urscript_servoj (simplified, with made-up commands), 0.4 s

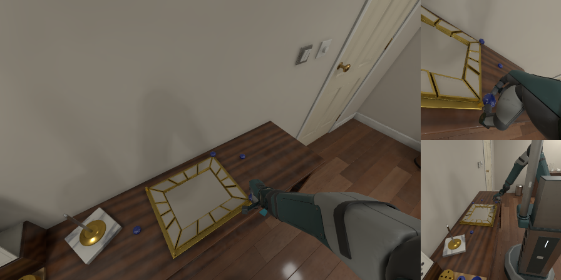R joints -58 21 130 -8 0, 299 413 849, 0 0 -100, 53 85 0, 14, tips 17 26 107, 17 66 108, 6 45 63. Torso joints 561. Base. Head 57 46. Camera -16 241 1514, 38 59 -72, 84 -54 0
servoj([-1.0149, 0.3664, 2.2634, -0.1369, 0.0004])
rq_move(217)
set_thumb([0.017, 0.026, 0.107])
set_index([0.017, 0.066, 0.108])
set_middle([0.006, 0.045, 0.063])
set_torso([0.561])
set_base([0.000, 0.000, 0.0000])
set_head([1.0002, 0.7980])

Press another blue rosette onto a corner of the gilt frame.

servoj([-1.0154, 0.3924, 2.2613, -0.1610, 0.0010])
rq_move(255)
set_thumb([0.017, 0.032, 0.104])
set_index([0.019, 0.057, 0.104])
set_base([0.000, 0.000, 0.0001])
set_head([0.9991, 0.7984])
